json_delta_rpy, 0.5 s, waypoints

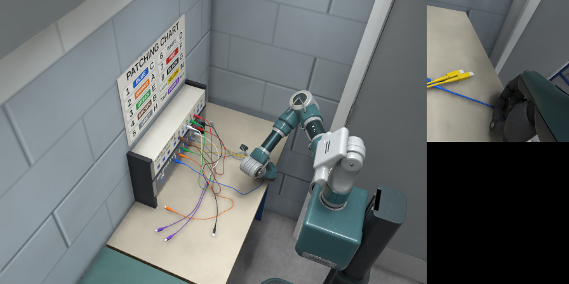R 324 -338 -2, 16 -21 -96, -68 -73 4, 0, tips 18 40 106, 19 50 108, 7 44 67, -10 41 60, -22 41 54. Base. Camera 145 774 1345, 25 -65 -72, -92 -39 4

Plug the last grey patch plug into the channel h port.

{"arm": {"position": {"x": -10.7, "y": 1.2, "z": -0.1}, "rotation": {"roll": 0.5, "pitch": 0.6, "yaw": 1.4}, "thumb": {"thumb_x": 0.0, "thumb_y": 2.6, "thumb_z": -1.6}, "index": {"index_x": 0.3, "index_y": -2.0, "index_z": -1.1}, "middle": {"middle_x": -1.0, "middle_y": 0.0, "middle_z": 0.8}, "ring": {"ring_x": 0.1, "ring_y": -0.1, "ring_z": 0.5}, "little": {"little_x": 0.6, "little_y": 0.0, "little_z": -0.3}}}
